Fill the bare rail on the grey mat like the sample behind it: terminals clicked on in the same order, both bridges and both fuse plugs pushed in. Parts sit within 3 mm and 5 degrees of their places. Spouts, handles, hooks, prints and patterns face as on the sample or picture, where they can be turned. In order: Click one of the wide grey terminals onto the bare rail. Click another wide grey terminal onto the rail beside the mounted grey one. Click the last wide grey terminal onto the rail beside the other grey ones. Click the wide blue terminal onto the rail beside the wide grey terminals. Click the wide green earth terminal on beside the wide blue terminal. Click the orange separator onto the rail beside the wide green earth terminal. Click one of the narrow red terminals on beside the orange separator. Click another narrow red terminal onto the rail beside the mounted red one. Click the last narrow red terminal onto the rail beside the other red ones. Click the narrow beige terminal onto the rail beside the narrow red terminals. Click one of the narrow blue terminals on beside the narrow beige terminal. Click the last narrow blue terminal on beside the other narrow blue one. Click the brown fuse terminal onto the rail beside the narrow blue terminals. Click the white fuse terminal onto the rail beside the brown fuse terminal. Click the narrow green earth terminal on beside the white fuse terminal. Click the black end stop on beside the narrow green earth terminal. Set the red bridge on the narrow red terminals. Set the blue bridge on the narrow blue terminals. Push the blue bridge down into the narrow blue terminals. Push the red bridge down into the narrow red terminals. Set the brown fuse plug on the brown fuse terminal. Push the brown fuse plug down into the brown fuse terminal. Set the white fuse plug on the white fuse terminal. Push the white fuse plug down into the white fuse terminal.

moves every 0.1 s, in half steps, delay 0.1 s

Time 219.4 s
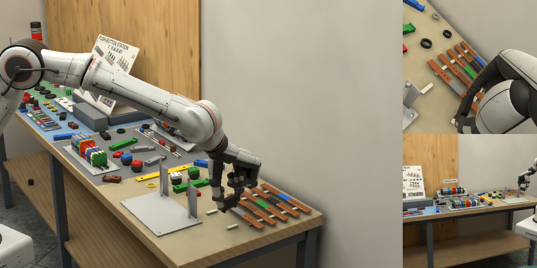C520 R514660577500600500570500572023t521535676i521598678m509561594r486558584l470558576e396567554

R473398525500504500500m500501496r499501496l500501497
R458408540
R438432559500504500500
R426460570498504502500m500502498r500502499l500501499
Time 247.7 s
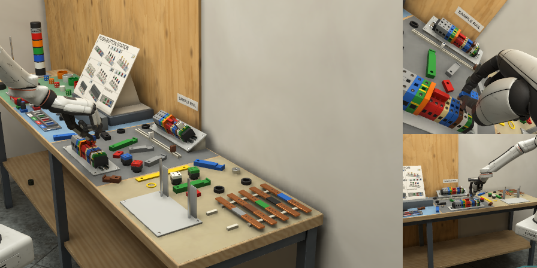C520 R404664685524597510587474541000t530573671i534598677m509561605r486557594l470556585e350554576

hold
hold
R502502498498504500500
R504506499497506503500
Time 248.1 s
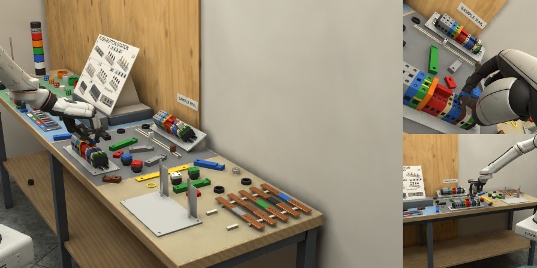C520 R404665685523597509588475541000t530573671i534598677m509561605r486557594l470556585e350554577

R502508500497504503500
R502508498
R500508498
R502506498
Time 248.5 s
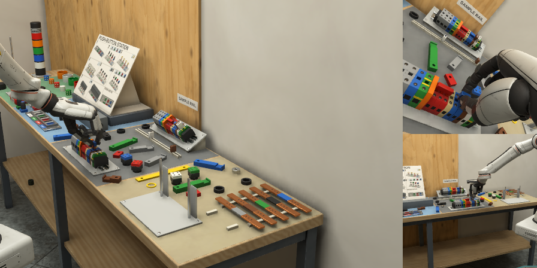C520 R405668685522597506589478539000t530573671i534598677m509561605r486557594l470556585e350555579

R502506498
R502508498
R500510498
R500512498t500502498
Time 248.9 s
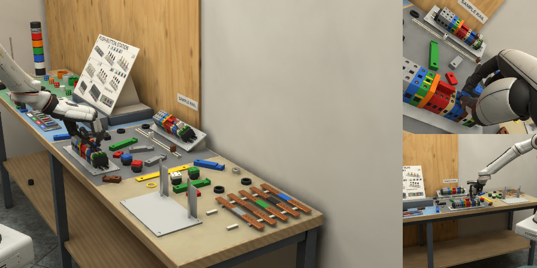C520 R405669685522597507589477539000t530573670i534598677m509561605r486557594l470556585e351555580

hold
Rt500501498
hold
R501508496t501505499
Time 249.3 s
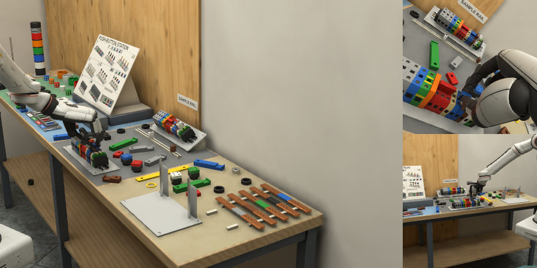C520 R405669685522597507589477539000t529571670i533597677m509561605r486557594l470556585e351555580

Rt502505499i499492498
R499502496t501502500i500498500
R499498496t500499499i500501500
R502496498t499498499i500501500
R502494498t499497500i500501500
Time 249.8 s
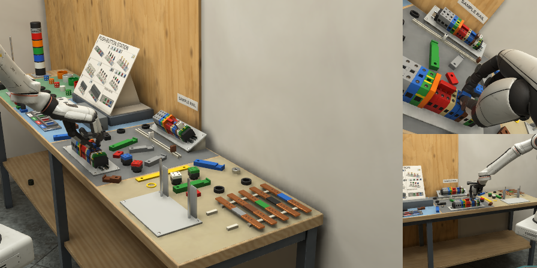C520 R404669685522597507589477539000t530571670i534599677m509561605r486557594l470556585e351555580

R502484498t500497500i501502500
R500472498t499490502i499507501
R498460498502496500500t496472505i495516501
R496452499503492497500t494464506i493516501
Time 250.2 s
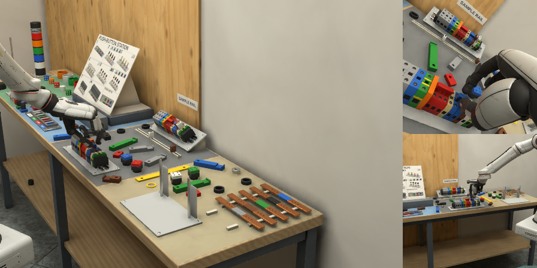C520 R404664685522597507589477540004t528559672i532606678m509561605r486557594l470556585e350554576

R493450497505486495500t495469504i494510500
R489454498508482492500t496482502i493503500
R489464498508484492500t498492501i494499500
R491476498505488495500t499496500i496497500
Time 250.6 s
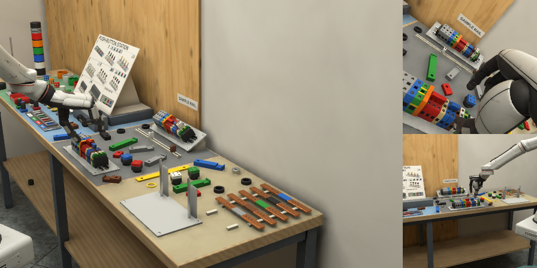C520 R403655685526596514583471548039t522528676i524617678m509561605r486557594l470556585e349553567

R496488499502494498500t499498500i498496500
R500496498i499496500
Ri500496500
Ri500496500
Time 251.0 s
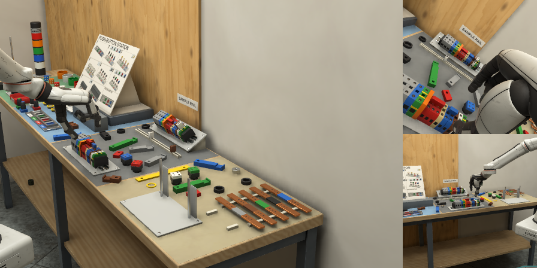C520 R402653685527595516581469551040t521525677i521612678m509561605r486557594l470556585e348552565

hold
Rt521508501i500514500m499501508r500500502
Rt558538490i503540496m497515544r499500524l500499508
Rt574569468i509571478m496575572r494538568l495510541
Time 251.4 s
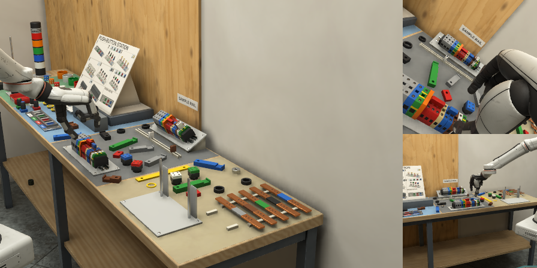C520 R402653685527595516581469550039t533529678i521617678m509561610r486557595l470556585e348552565

Rt553591444i512575462m497637542r487611565l483558562
Rt501589437i513550468m500638493r491639523l470607534
Rt482557458m502584466r495609478l477606495
Rt486524480i505508492m501524483l493559479
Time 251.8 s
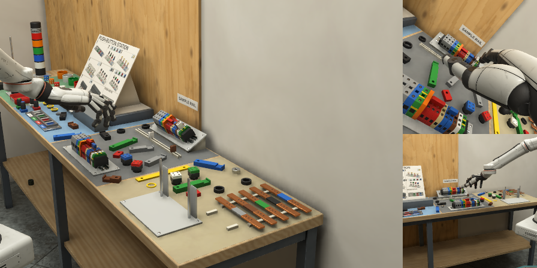C520 R402653685527595516581469550047t594632616i535698643m505703658r475678661l445634646e348552565

Rt491507495m500507493r500514486l501518486
Rt519488502m500503497r500505494l501505495
Rt525485500
Rt525485500
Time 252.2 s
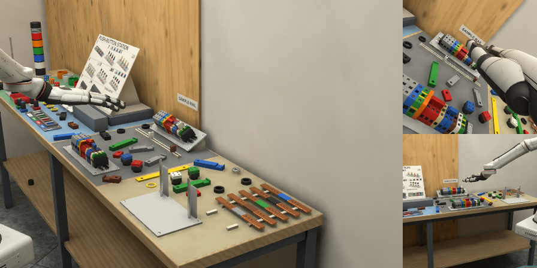C520 R402653685527595516581469550049t591640608i538703638m506717645r475705639l444672624e348552565

Rt524487492l500501499
Rt522486491
Rt521486491
Rt520482493
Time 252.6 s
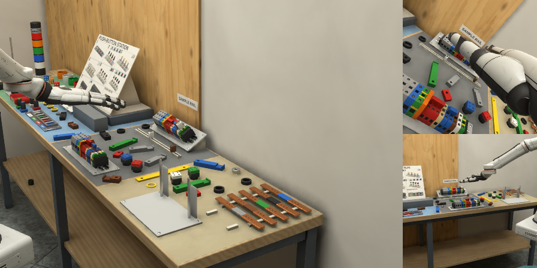C520 R402653685527595516581469550067t623622600i538703638m506718645r475705638l444673622e348552565

Rt520480492
Rt518479492
Rt517478491
Rt515477491
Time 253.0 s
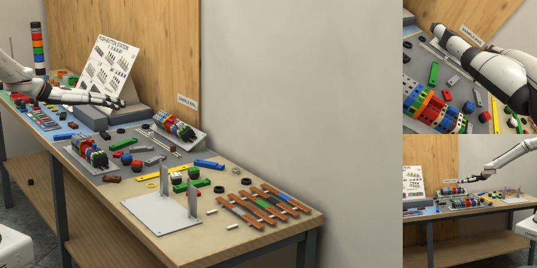C520 R402653685527595516581469550091t647599590i538703638m506718645r475705638l444673622e348552565

Rt514476490
Rt513475489
R502500500t511475488
R506512501503500497500t510475487
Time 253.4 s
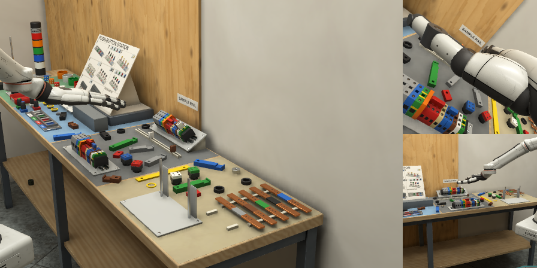C520 R402653685527595516581469550120t664569578i538703638m506718645r475705638l444673622e348552565

R511526504505500495500t508474488
R515538505505500495500t505473488
R516542507505500493500t503475489
R515542505505500493500t501476489
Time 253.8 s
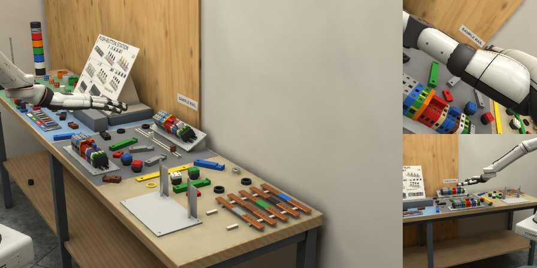C520 R405659687530594518579465550136t674537563i538703638m506718645r475705638l444673622e349553571

R515542505506500492500t500479489
R517540504506500492500t499479489
R518542506506500492500t499482490
R518542506506500492500t499489493
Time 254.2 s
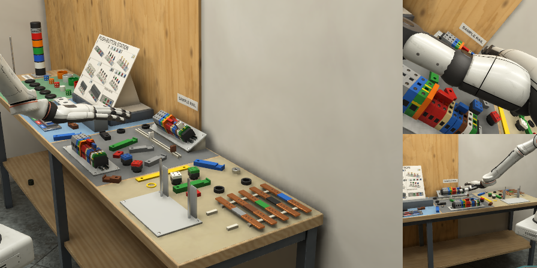C520 R408668689535591522577459548136t674510549i538703638m506718645r475705638l444673622e351555580

R517542504505500493500t499494497
R517540504503500493500
R518542506503500495500
R516542507
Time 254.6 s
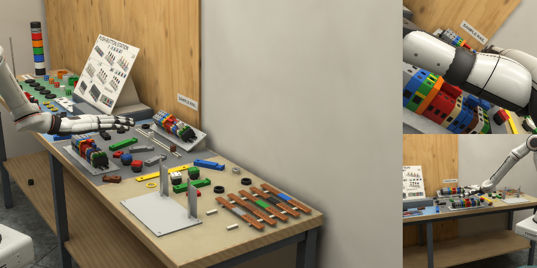C520 R412677690539589524575454547136t673501545i538703638m506718645r475705638l444673622e353559590

R513542505
R511540502
R508542500
R506538501
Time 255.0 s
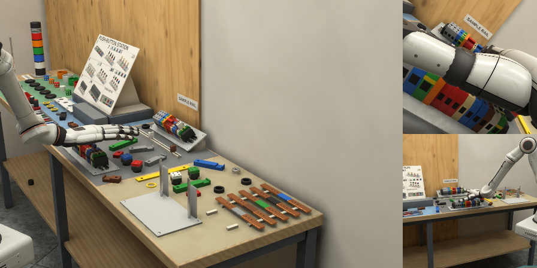C520 R415687692540588525575453547136t673501545i538703638m506718645r475705638l444673622e356563598

R504532499
R502520498
R500512498
R500510498
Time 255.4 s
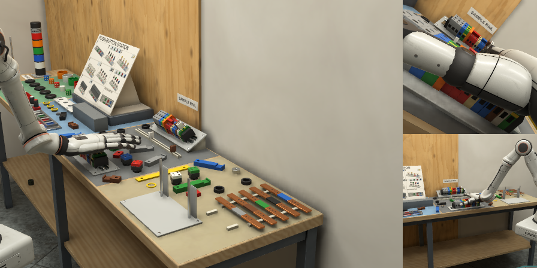C520 R416693692540588525575453547136t673501545i538703638m506718645r475705638l444673622e357565602

R500514498
R500520498500500498500
R499526496
R499526496
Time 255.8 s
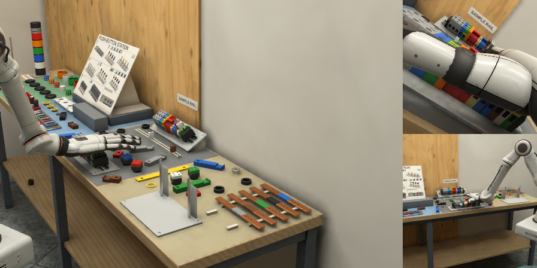C520 R416694693539588526575453546136t673501545i538703638m506718645r475705638l444673622e357566603

R501526496499500496500
R501526496
R501528496
R503528497
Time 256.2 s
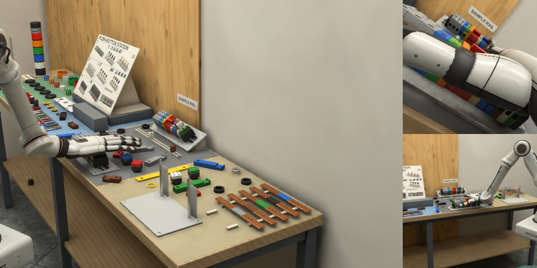C520 R416695693539588526575453546136t673501545i538703638m506718645r475705638l444673622e357567604

R504528499499500494500
hold
R503528497
R501530494
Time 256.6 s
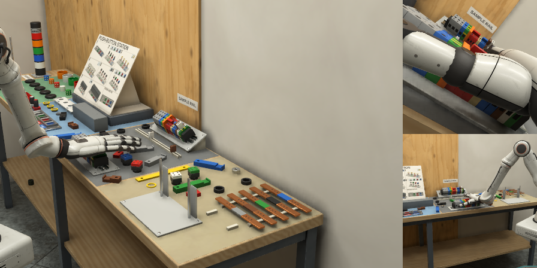C520 R416695693540588527575452546136t673501545i538703638m506718645r475705638l444673622e357567604

R496530491
hold
hold
hold
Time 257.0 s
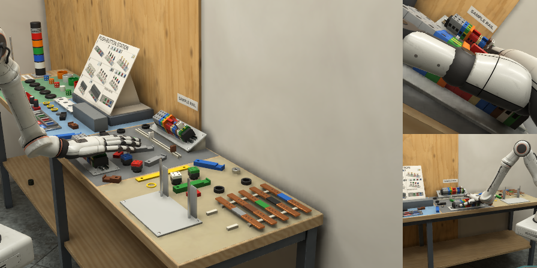C520 R415695693539588527575453546136t673501545i538703638m506718645r475705638l444673622e357567604

R501522494
R501512496497498497500
R501496496
R502480498499500496500
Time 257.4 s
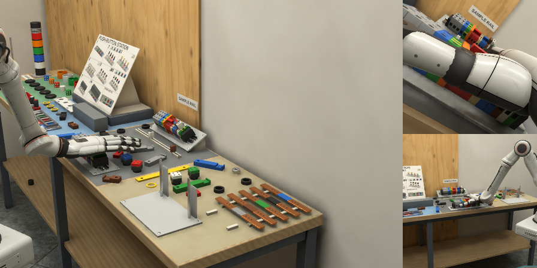C520 R415694692538589526575454547136t673501545i538703638m506718645r475705638l444673622e357566602

R494478510
R485486522
R477496534
R474498541
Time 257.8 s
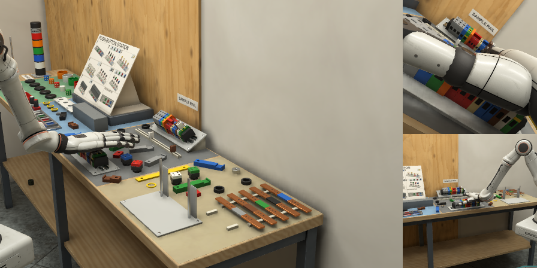C520 R413692696539588525575453547136t673501545i538703638m506718645r475705638l444673622e355566603

R479502534
R486508520
R494512508
R498510500
